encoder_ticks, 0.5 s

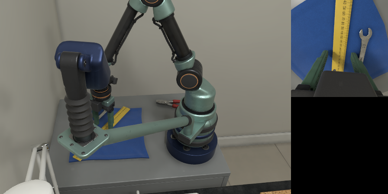R joints -28 22 131 27 -70, 283 151 34, 1 0 -100, 99 14 1, 53. Camera -267 636 728, 47 -63 -61, -79 -62 3
1729,2300,3536,2350,1250,53

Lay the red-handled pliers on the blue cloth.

1909,2093,3664,2346,1241,53
